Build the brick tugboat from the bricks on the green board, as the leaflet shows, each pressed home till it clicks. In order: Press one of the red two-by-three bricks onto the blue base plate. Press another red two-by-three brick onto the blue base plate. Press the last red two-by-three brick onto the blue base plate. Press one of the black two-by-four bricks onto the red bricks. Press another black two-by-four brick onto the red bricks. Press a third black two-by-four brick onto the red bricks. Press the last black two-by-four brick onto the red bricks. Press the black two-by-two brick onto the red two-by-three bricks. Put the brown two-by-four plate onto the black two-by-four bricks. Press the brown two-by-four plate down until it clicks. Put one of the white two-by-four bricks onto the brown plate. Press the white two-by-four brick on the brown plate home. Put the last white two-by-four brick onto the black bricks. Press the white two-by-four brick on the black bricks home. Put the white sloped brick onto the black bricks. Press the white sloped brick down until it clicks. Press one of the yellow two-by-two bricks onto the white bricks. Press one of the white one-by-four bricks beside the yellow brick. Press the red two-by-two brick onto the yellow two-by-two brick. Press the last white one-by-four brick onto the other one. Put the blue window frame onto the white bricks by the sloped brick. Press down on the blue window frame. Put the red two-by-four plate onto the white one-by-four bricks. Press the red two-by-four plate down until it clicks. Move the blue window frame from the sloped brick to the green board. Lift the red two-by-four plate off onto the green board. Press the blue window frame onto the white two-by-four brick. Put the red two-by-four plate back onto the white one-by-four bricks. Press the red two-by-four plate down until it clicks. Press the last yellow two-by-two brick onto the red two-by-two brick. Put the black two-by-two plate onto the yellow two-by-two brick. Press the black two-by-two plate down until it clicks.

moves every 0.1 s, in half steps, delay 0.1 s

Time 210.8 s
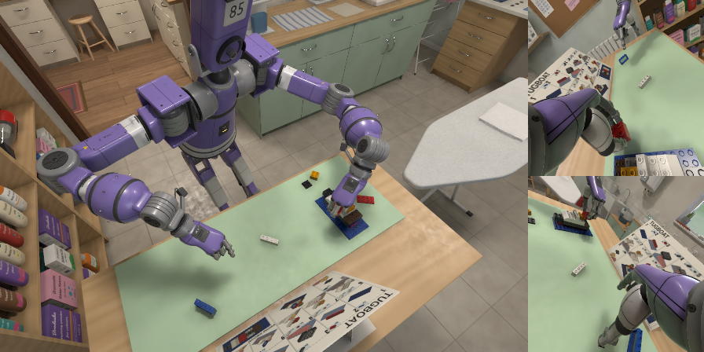C552 R459683324500600500594500467060t515496625i515599626m506543574r490540566e366627356 L557683360500600499568501573025t515476624i524435626m507434625r490457556e563643446

L551488531502534500500
L543506527500530500500
L525526517500520500500
L510536508e499506494
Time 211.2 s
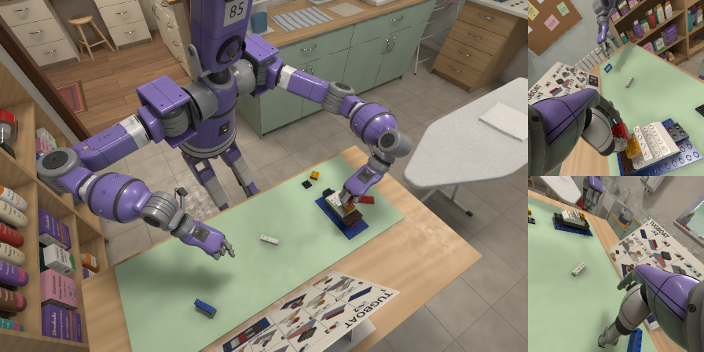C552 R459683324500600500594500467060t515496625i515599626m506543574r490540566e366627356 L567682366499600499583501555025t515476624i524435626m507434625r490457555e561641443

L502528501
hold
hold
hold
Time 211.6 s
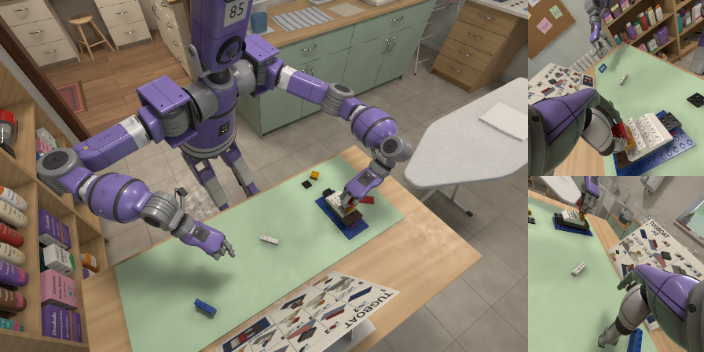C552 R459683324500600500594500467060t515496625i515599626m506543574r490540566e366628356 L567686366500600500584500554025t515476624i524435626m507434625r490457555e561642443

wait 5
Le502492500
Le506476501
L500498500e509464502
Le507462503
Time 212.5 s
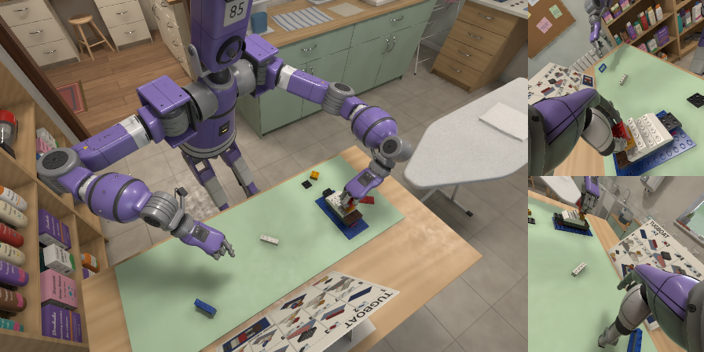C552 R459683324500600500594500467060t515496625i515599626m506543574r490540566e366628356 L567686366500600500584500554025t515476624i524435626m507434625r490457555e562638443

L500500500500500500500e504462501
L500500500e501462498
Le501464496
Le499462494
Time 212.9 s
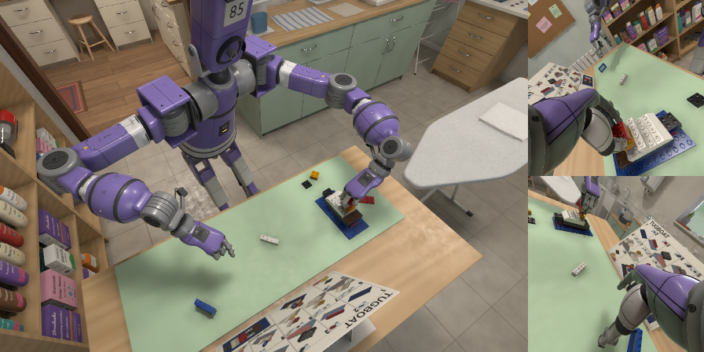C552 R459683324500600500594500467060t515496625i515599626m506543574r490540566e366627356 L567686366500600500584500554025t515476624i524435626m507434625r490457555e563630443

Le496464493
Le495464489
Le493464489
Le491466488
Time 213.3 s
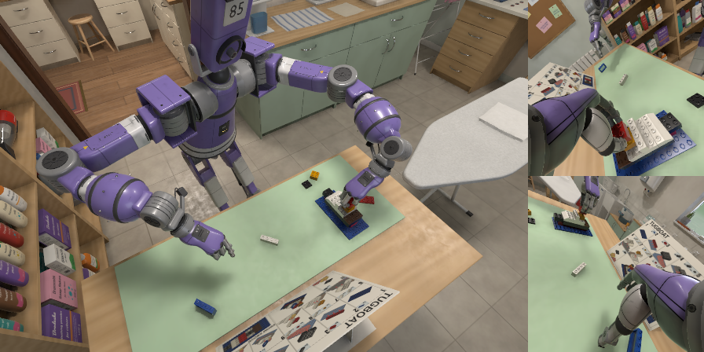C552 R459683324500600500594500467060t515496625i515599626m506543574r490540566e366628356 L567686366500600500584500554025t515476624i524435626m507434625r490457555e562623441

Le491470488
hold
hold
hold
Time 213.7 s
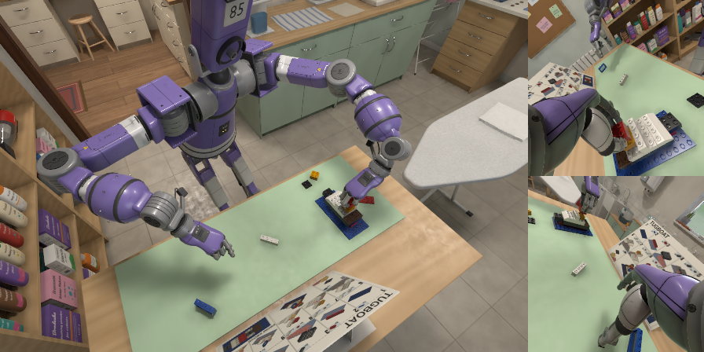C552 R459683324500600500594500467060t515496625i515599626m506543574r490540566e366628356 L567686366500600500584500554025t515476624i524435626m507434625r490457555e560619440

hold
L502506501
L505512503500498500500
L504514501
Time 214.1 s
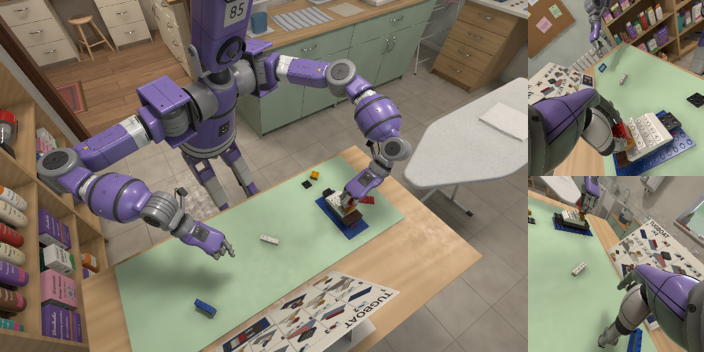C552 R459683324500600500594500467060t515496625i515599626m506543574r490540566e366628356 L567688366500600500584500554025t515476624i524435626m507434625r490457555e561620440

L502508500t505470489m498513495e504516501
L500506498e502516501
Le503512503
L498502499
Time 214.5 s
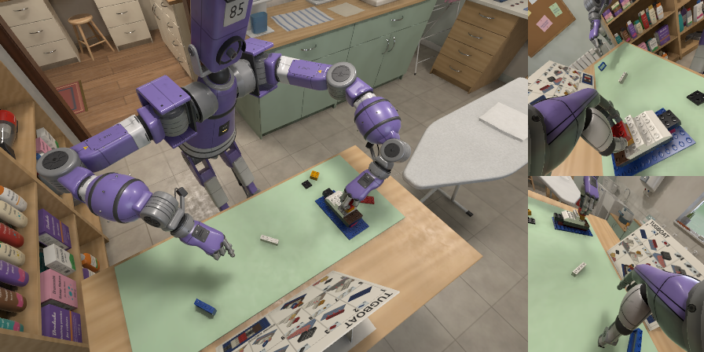C552 R459683324500600500594500467060t515496625i515599626m506543574r490540566e366627356 L568689366500600500584500555025t517475624i524435626m506435625r490457555e561622441

L493502497
Le502506501
L496502501t502471490i498517494
L503502505
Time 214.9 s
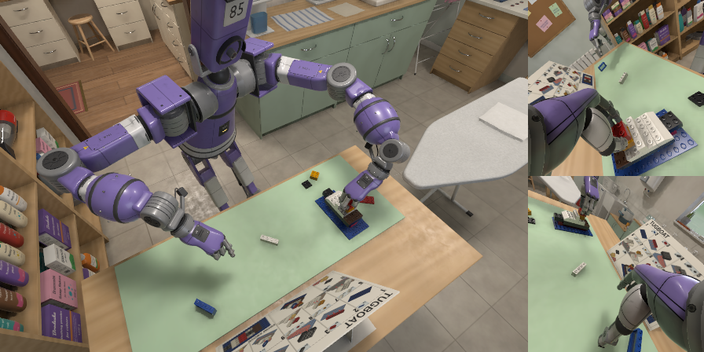C552 R459683324500600500594500467060t515496625i515599626m506543574r490540566e366628356 L567689366500600500584500555025t517475624i524435626m506435625r490457555e562623441

L505502505e503510505
Le503514505
L500502498
L500508498
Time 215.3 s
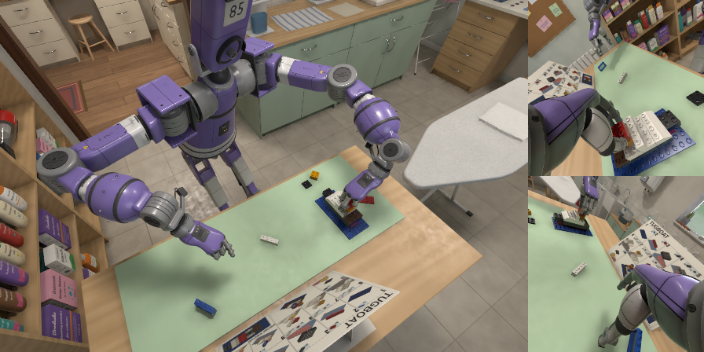C552 R459683324500600500594500467060t515496625i515599626m506543574r490540566e366628356 L567689366500600500584500555025t516475624i524435626m506435625r490457555e562625442

L500514498e500514500
L500520498e500522500
L500524500e502524500
L500522500
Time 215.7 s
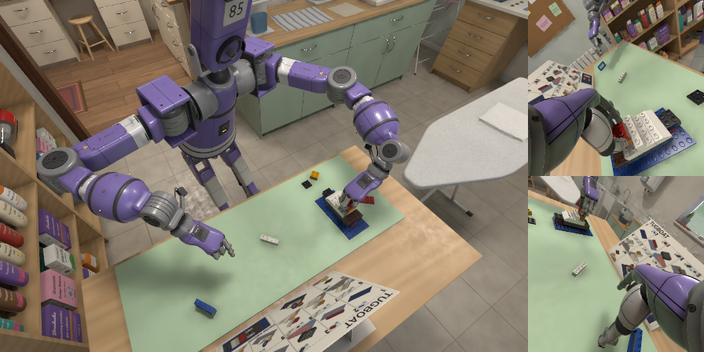C552 R459683324500600500594500467060t515496625i515599626m506543574r490540566e366627356 L567690366500600500584500555025t516476624i524436625m506435625r490457555e562628442

L500518500
L500512500
L500504500
hold
